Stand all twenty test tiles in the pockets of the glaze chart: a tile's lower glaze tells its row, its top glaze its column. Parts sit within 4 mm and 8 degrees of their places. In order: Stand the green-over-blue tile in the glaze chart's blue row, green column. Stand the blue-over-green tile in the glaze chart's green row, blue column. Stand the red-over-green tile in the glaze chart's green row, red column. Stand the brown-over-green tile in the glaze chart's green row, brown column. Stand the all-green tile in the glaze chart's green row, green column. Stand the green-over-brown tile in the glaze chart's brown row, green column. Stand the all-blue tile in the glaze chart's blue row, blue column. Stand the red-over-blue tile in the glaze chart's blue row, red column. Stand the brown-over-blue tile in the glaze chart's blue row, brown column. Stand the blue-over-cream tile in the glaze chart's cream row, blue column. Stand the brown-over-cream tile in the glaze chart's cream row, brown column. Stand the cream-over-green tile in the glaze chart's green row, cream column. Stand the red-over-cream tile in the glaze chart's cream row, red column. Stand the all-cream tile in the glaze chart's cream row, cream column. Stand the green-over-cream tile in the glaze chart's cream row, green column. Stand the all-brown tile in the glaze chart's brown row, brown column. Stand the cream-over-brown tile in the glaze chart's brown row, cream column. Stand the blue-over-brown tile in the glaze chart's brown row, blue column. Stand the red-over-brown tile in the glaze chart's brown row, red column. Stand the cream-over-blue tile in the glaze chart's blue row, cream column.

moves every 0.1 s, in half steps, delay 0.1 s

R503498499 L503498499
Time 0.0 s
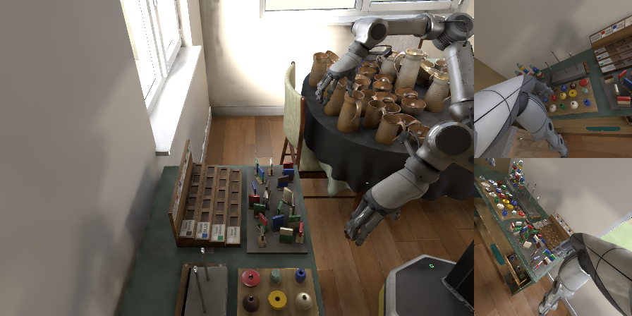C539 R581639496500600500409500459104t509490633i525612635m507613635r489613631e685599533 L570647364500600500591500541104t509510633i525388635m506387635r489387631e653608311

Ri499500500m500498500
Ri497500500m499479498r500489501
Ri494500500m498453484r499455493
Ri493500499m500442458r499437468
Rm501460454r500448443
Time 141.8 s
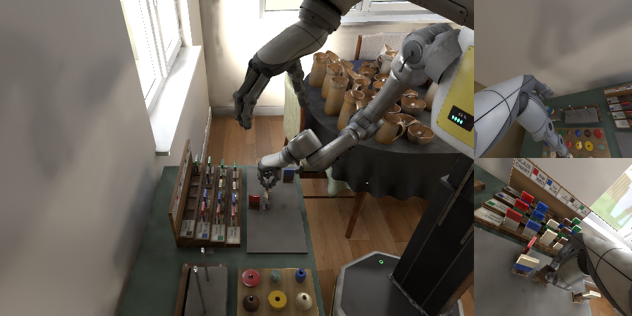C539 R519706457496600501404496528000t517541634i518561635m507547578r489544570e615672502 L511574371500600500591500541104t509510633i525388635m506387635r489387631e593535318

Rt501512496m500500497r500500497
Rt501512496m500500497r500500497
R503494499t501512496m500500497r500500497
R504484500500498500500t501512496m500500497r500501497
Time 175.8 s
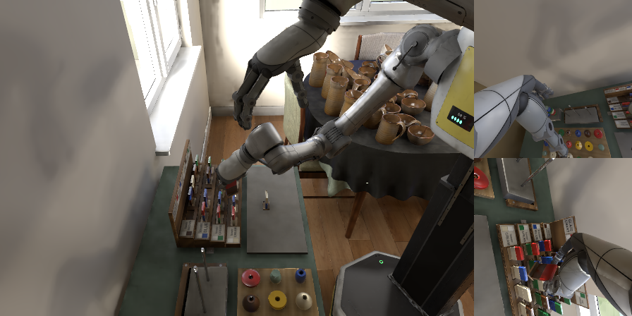C539 R484680435487586549416517449022t514524634i516575635m507549568r489546560e576666471 L510574371500600500591500541104t509510633i525388635m506387635r489387631e594534318

R420468477497436501500t501519496
R420468477497436501500t501519496
R419472479497436501500t501518496
R424486479497438501500t501519496
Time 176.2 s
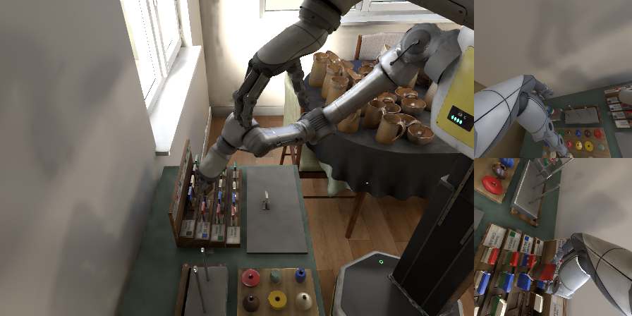C539 R466674430467586539448517417022t514524634i517575635m507549568r489546560e563656477 L511574371500600500591500541104t509510633i525388635m506387635r489387631e594534318

R429508481497440501500t501519496
R448544488497448501500t501519496
R469572494497458501500t501519496
R489578499497472501500t501519496
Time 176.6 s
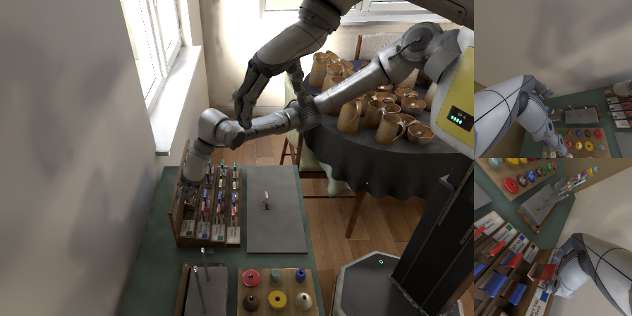C539 R452680426454586522485517403022t514524634i517575635m507549568r489546560e552645480 L511574371500600500591500541104t509510633i525388635m506387635r489387631e594534318

R497562501497484501500t501519496
R504542500500492500500t501519495
R504522500500496500500t501519495
R504508500t501516496i502484496
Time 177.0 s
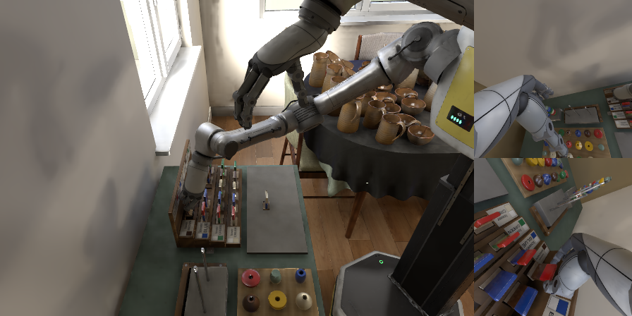C539 R451692426452586516496516401022t514524634i517575635m507549568r489546560e552645479 L511574371500600500591500541104t509510633i525388635m506387635r489387631e594534318

R503502499t501510498i501489498
Rt501508498i501491498
Rt501508498
R504496500t501509499
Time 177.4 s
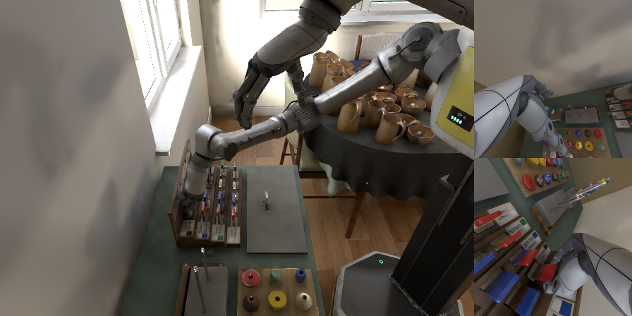C539 R450693426452586516496516401022t514524634i517576636m507549568r489546560e552645479 L511574371500600500591500541104t509510633i525388635m506387635r489387631e594534318

R504496502495502502500t501509499
R505498503490502502500
R505502503
R504504500
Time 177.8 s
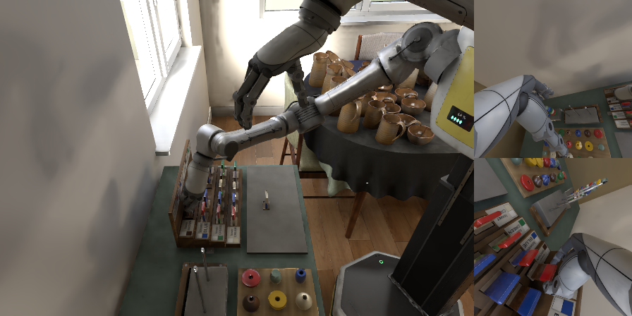C539 R451693426452587513495512401023t514523634i517575635m507549568r489546560e553646480 L511574371500600500591500541104t509510633i525388635m506387635r489387631e594534318

R503506499
R504508497t501507499i501494499
R504506497t500502500i500498500
R503506499t500499500i500501500
